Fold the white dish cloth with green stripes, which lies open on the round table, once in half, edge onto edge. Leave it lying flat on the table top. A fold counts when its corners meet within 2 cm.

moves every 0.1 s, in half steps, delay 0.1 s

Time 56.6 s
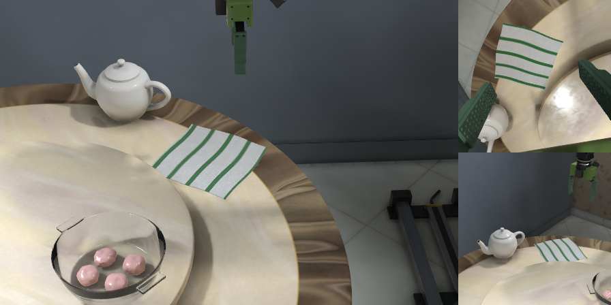C538 R505699582500600500503500400104e595565561

hold
R499500497 B500500499
R498500492500498500500 B500500497
R496500484 B500500494
R495500476500496500500 B500500491
R494500469500494500500 B500500488
R493500464500494500500 B500500486
R490500457500494500500 B500500484
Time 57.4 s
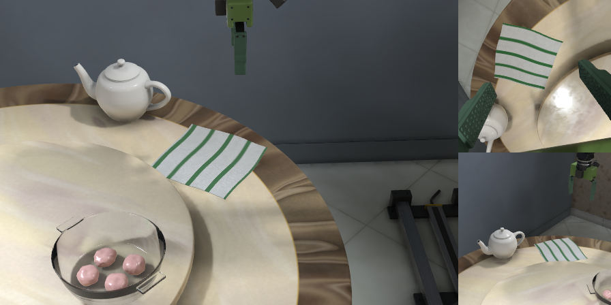C538 R505699582500600500504500400104e595565561

R489500450500494500500 B500500482
R490500448500492500500 B500500480
R490500446500490500500 B500500478
R489500443500490500500 B500500477
R488500440500492500500 B500500477
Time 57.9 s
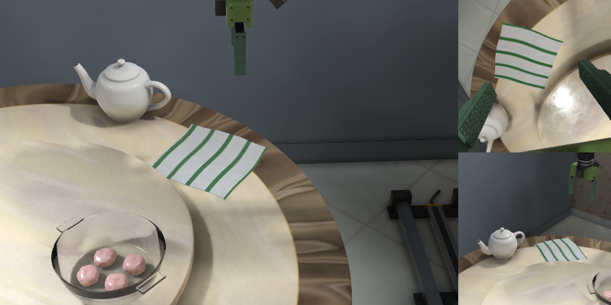C538 R505699581500600500503500400104e595565561

R490500441500492500500 B500500477
R489500443500490500500 B500500477
R488500445497490501500 B500500478
R489500447497492501500 B500500480
R491500451500494500500 B500500481
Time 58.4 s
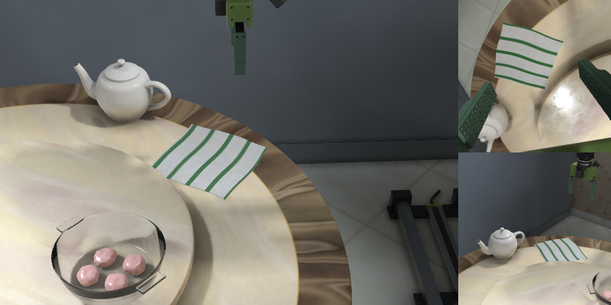C538 R505699581500600500503500400104e595565562

R491500456500494500500 B500500482
R492500461500494500500 B500500484
R493500468500494500500 B500500487
R494498474 B500500490
R497500482500498500500 B500500493
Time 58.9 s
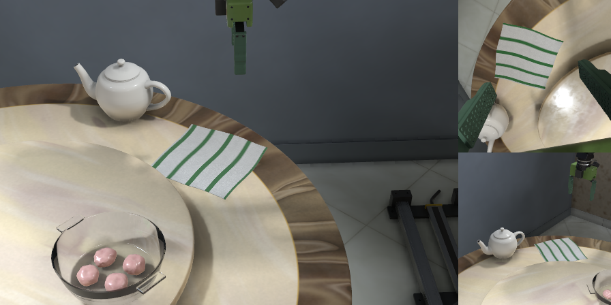C538 R505699582500600500503500400104e595565563

R499500490500498500500 B500500495
R499500495
hold
hold
hold
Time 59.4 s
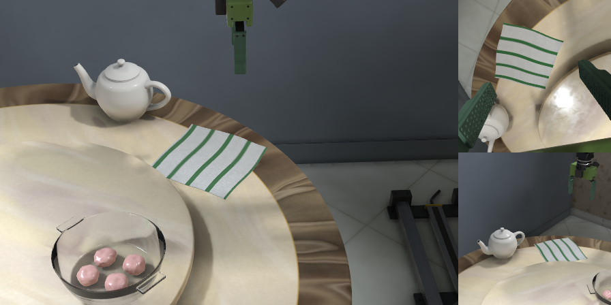C538 R505699582500600500503500400104e595565563

R499506497500502500460
R493530484500510500460
R486560471500518500460
R481578461500522500460
R482582460500522500460
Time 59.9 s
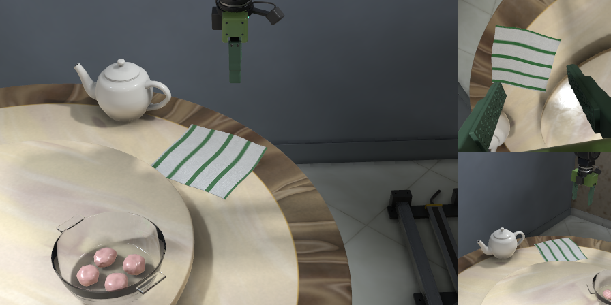C538 R503707578500600500494500400068e591568562

R482586462500522500467
R486590469500524500500
R489590475500524500500
R491590479499522502500
R493590484499522502500
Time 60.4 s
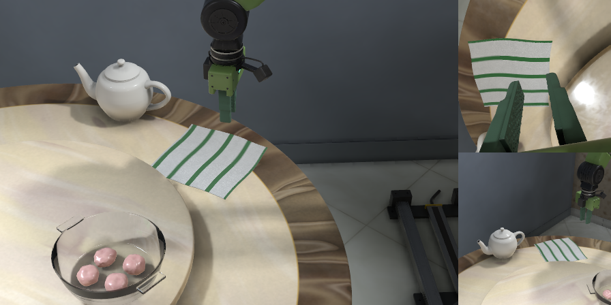C538 R499731569500600500472501404028e574578559

R494584487500524500500
R493568492500524500500
R497552494500522500500
R501526498
R501508498500504500500
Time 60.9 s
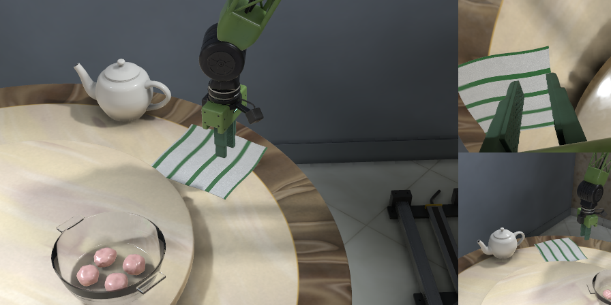C538 R498750566500600500453500412028e560589559

hold
hold
R493530489
R489558480
R485580478
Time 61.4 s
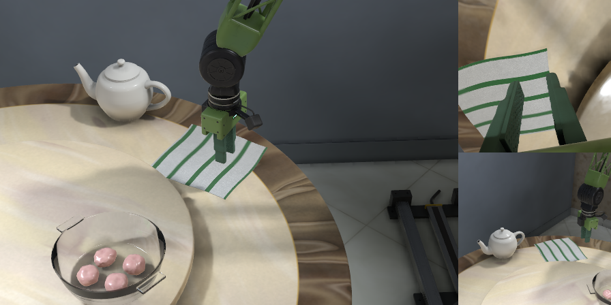C538 R497754564500600500452500412028e558591559

R491582483
R494574490499502502500
R497556494
R499526497
hold
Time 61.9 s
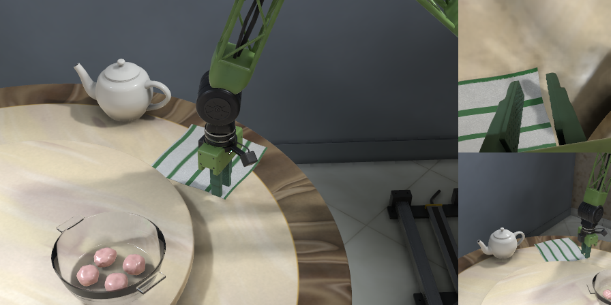C538 R495772561500600500452500413028e545604557

hold
hold
R500512500
R501520503
R499520502
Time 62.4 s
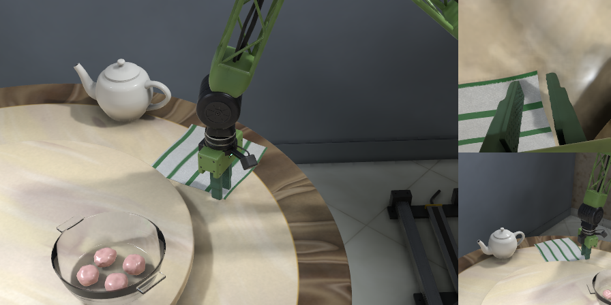C538 R495774561500600500452500413028e544605557

R500512500
R500508500
R500508500500500500493
R502510501
R504512505500500500487
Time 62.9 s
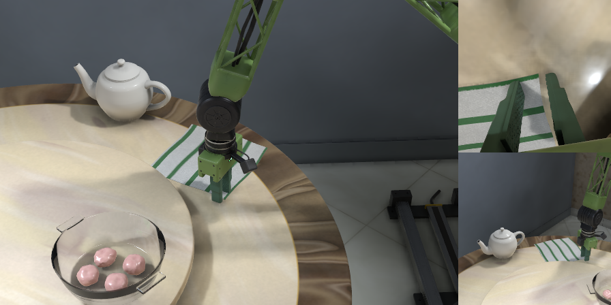C538 R495776561500600500452500412023e542607558

R505510507
R503508506500500500495
R505508507
R503506506
R501506505500500500495
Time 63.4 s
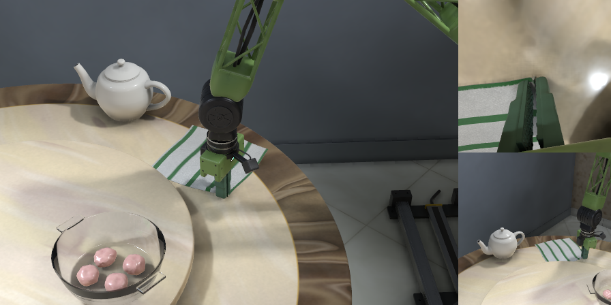C538 R496777563500600500452500412007e542607559

hold
hold
hold
hold
hold
R501498505
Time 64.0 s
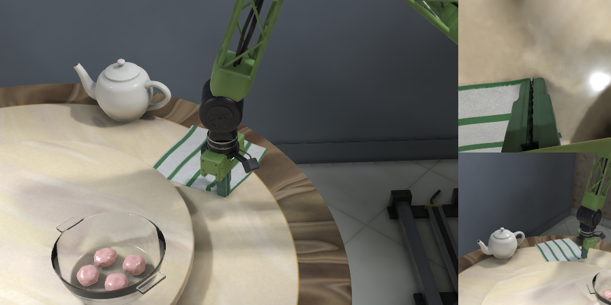C538 R497777563500600501452501412002e542608559

R504484514
R504462530496500502500
R502442549493500505500
R504434562488500505500
R511434566487500506500
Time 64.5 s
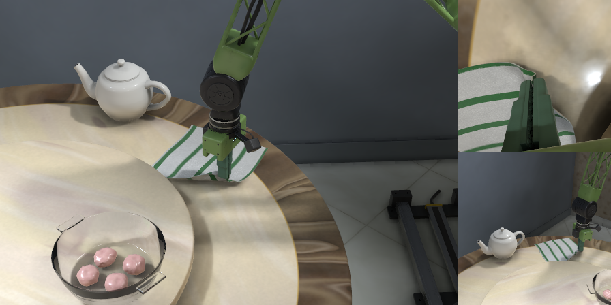C538 R497768572498600497452496412002e547602564

R525438565486500508500
R543446561486500508500
R555468561487500506500
R558496563487500506500
R556520559487500506500
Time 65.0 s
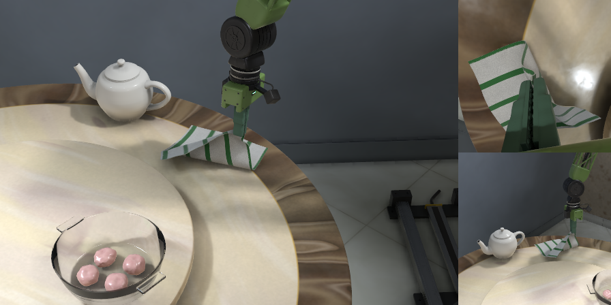C538 R507755589491598484453482414002e562591580

R546532549487500506500
R531528531490500506500
R514516515
hold
R498500499
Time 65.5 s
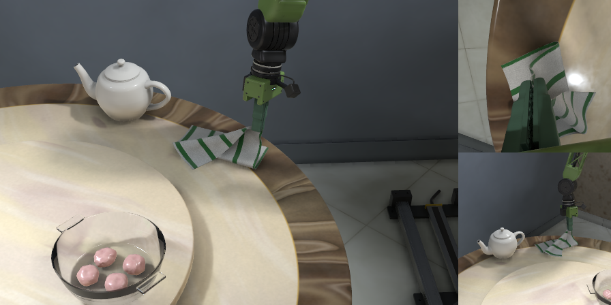C538 R516761598487596476453473416002e565593595

hold
hold
hold
hold
R490490490
R478482478
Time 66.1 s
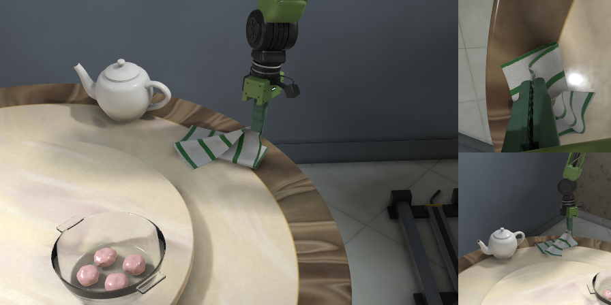C538 R515761598487596476453473416002e565593595

R467478465
R460480457
R459486451
R462494453497498501500
R470502460
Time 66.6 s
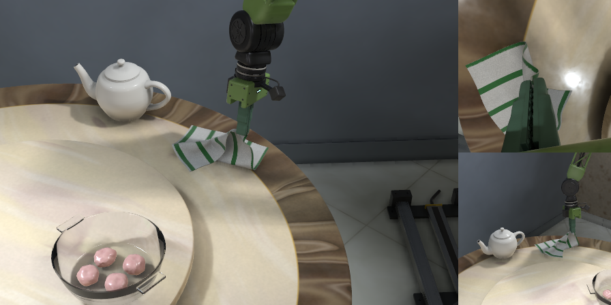C538 R506756587487596477453473416002e563591586

R479506472499500502500
R499504497
R520504521
R537508540
R544518548
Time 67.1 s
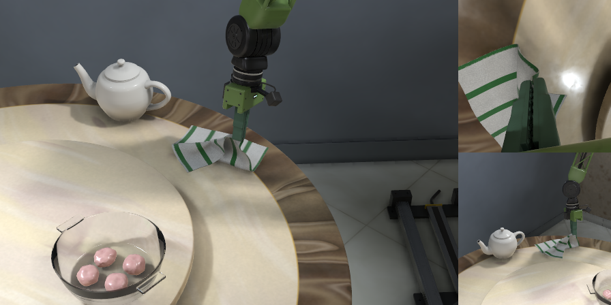C538 R505757586486596476454472416002e561592584

R543526545
R533528535501500498500
R519518520
hold
hold
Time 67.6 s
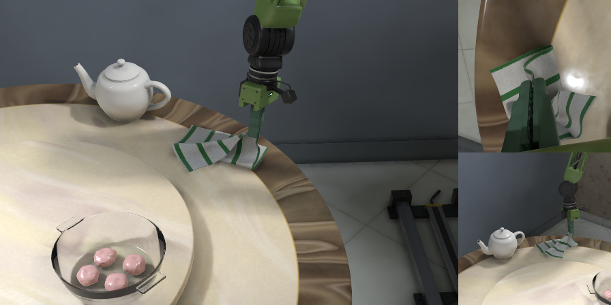C538 R514762595487596476454473416002e562594593

hold
R515508518496500502500
R529518535495498504500
R529534537495498504500
R522546526495498504500
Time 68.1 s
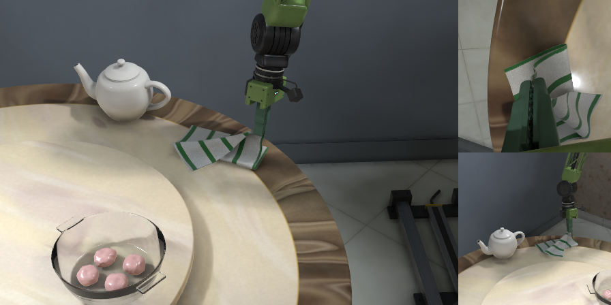C538 R517765600485595474455470416002e563596597

R515548518494498503500
R508538509
R501520503499498502500
R500506500
hold
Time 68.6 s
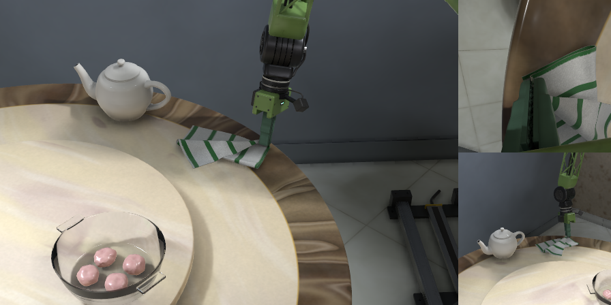C538 R520774603484594470457466416002e559604606

hold
R500500500498500499512
hold
R500500500
hold
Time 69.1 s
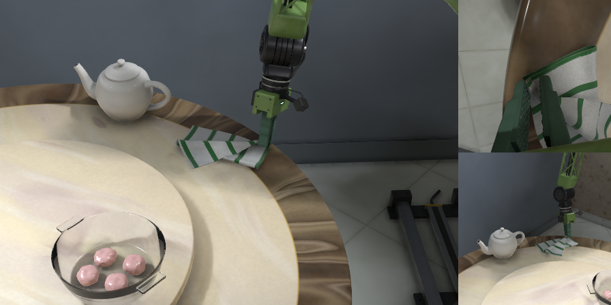C538 R520774603484594470457466416014e559604607

R500496500500500500514
R496478502502500501500
R488458505503498499500
R460452493508488498500
R431458479514480496500
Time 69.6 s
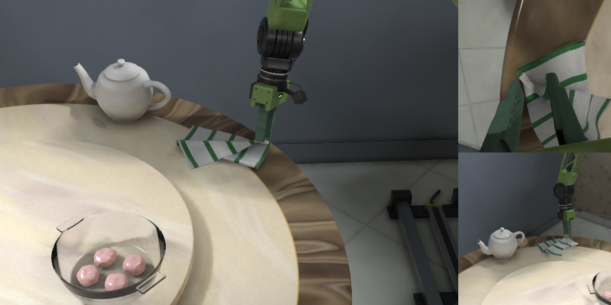C538 R518768603485595471458467415028e562600605

R415472468516476496500
R411484466519476495500
R410498465519476495500
R412508461518476497500
R415518463516478496500
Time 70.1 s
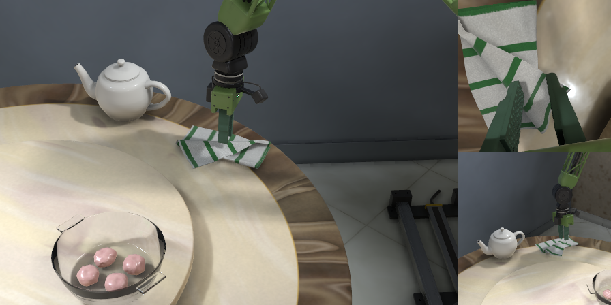C538 R495763594494599485478484404028e555600588

R423524465518478497500
R445532476518476497500
R467534486516478496500
R484522496511486497500
R494506499
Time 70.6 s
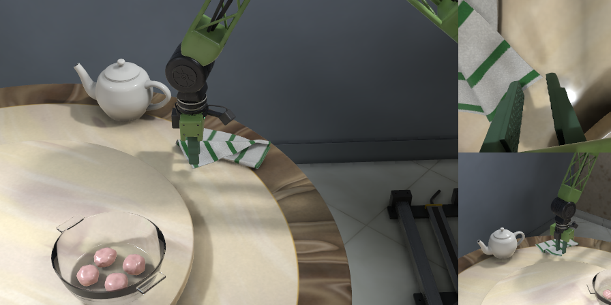C538 R480771587500600499498499400028e542610575

hold
hold
hold
hold
R501518498
R502534497
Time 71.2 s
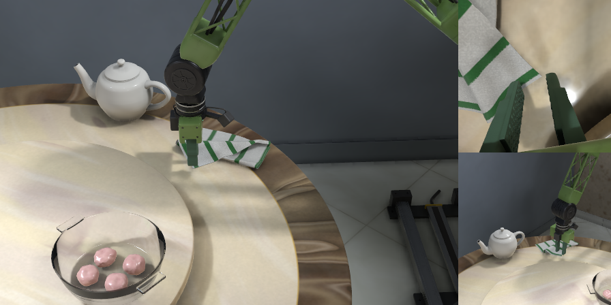C538 R480771587500600500499500400028e541611574

R501530498
R500514500
R500506500
R500508500500500500493
R500510504
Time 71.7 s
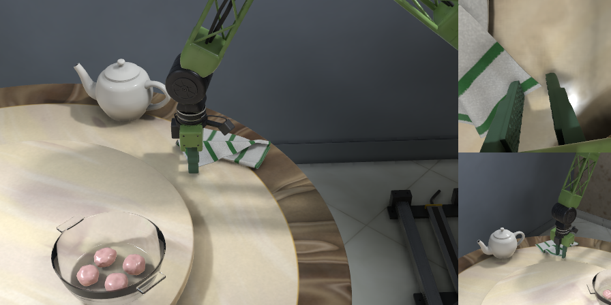C538 R480776587500600500499500400028e539614575

R499510506498500499489
R501510507
R501508507500500500494
R501508507
R501506507
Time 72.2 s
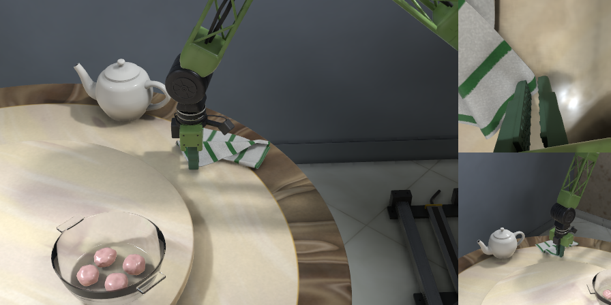C538 R480777588500600500499500400006e538615576

R501506505500500500495
hold
hold
hold
R499502502
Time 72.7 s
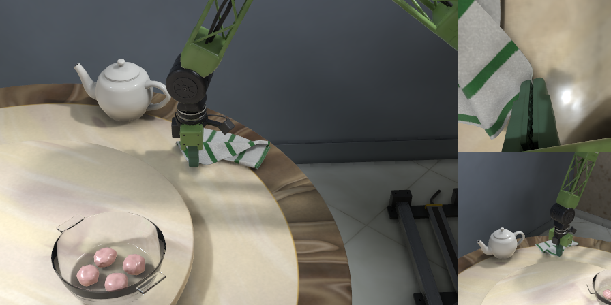C538 R480777589500600501499501400001e538615576

R501488507498500499500
R501472514496502500500
R500448532491506504500
R498434552484508507500
R499442571481510510500
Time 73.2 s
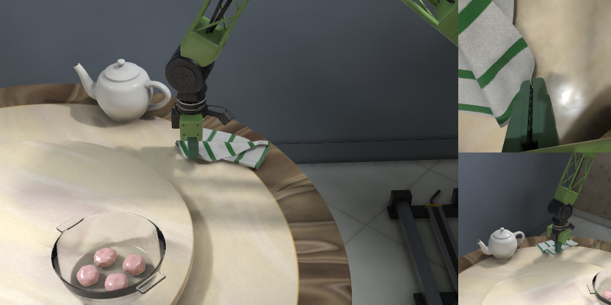C538 R480771593499600497497497400001e542611579

R499464582481510510500
R497490590482510508500
R498510589482510508500
R497534574481510510500
R498546556481510510500
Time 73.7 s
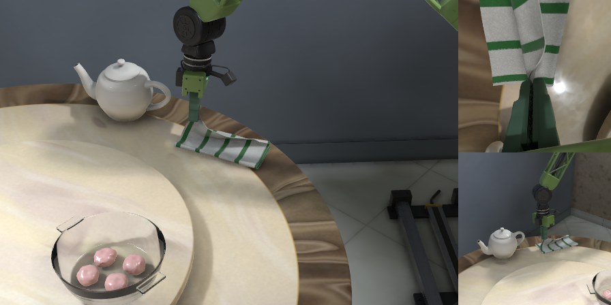C538 R479764615490598480489479403001e550610599

R498550536485508505500
R499542522491506504500
R500522509
R501508503
hold
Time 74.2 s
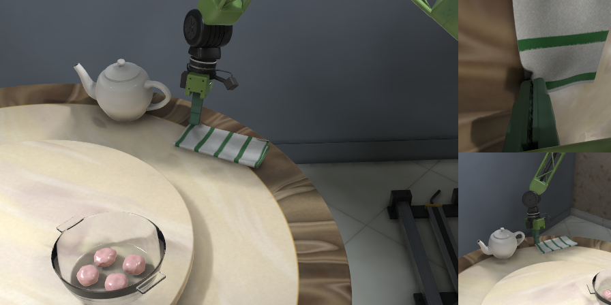C538 R478774624484594470484468407001e548620612

hold
hold
R500500500500500500513
hold
hold
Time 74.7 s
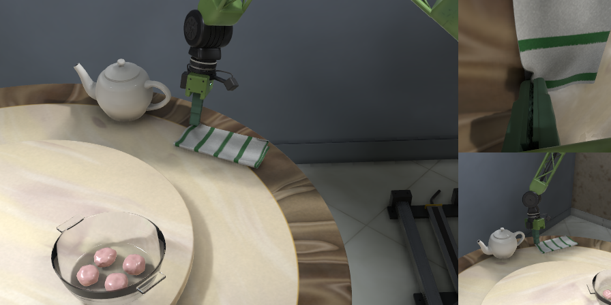C538 R478774624484594470484468407004e547620612

hold
R502496501500500500513
R507478504
R516454504
R534436496504500498500
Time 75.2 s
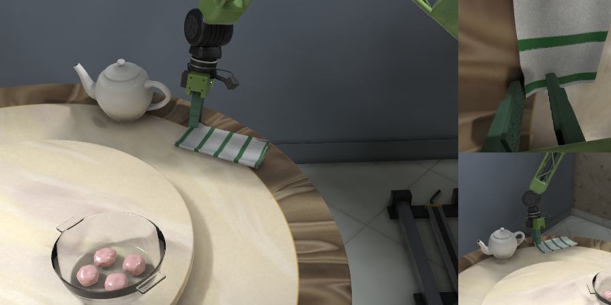C538 R479773624484594470484468407027e549618612

R552426486510500494533
R566424473515500490500
R571428464518500489500
R573440456518500489500
R576450451518500489500
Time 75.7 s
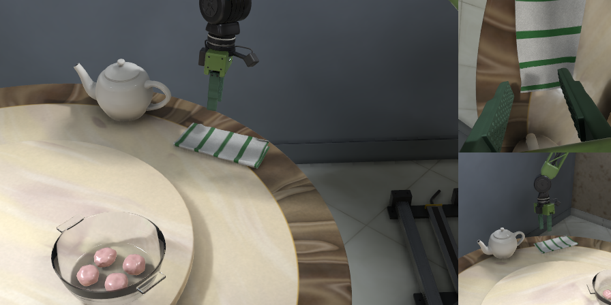C538 R493754620489597480482478404061e562599602

R576458447518500489500
R575462446516500488500
R564470452516500488500
R549478463515498490500
R527488481510500494500
